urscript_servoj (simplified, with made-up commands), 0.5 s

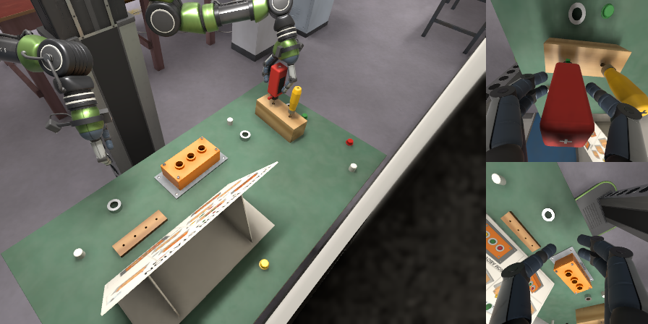R joints -29 -45 139 -33 -71 -121, 235 -202 1027, 0 0 -100, -90 43 0, 32, tips 0 -25 146, 12 24 147, -12 24 146. L joints 44 -16 120 36 -83 135, 345 364 1011, -1 -17 -99, 99 -12 1, 58, tips 0 38 145, 12 -37 147, -12 -37 146. Torso joints 816. Base. Camera 778 -320 1604, -38 48 -79, 73 68 6
right: servoj([-0.4985, -0.7933, 2.4224, -0.5836, -1.2307, -2.1138])
right: rq_move(190)
right: set_thumb([0.000, -0.025, 0.146])
right: set_index([0.012, 0.024, 0.147])
right: set_middle([-0.012, 0.024, 0.146])
left: servoj([0.7671, -0.2798, 2.0882, 0.6335, -1.4476, 2.3532])
left: rq_move(138)
left: set_thumb([0.000, 0.038, 0.145])
left: set_index([0.012, -0.037, 0.147])
left: set_middle([-0.012, -0.037, 0.146])
set_torso([0.816])
set_base([0.000, 0.000, 0.0000])

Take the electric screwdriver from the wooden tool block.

left: servoj([0.7666, -0.2824, 2.0877, 0.6333, -1.4423, 2.3508])
left: rq_move(160)
left: set_thumb([0.000, 0.033, 0.145])
left: set_index([0.012, -0.032, 0.147])
left: set_middle([-0.012, -0.032, 0.146])
set_base([0.000, 0.000, 0.0001])
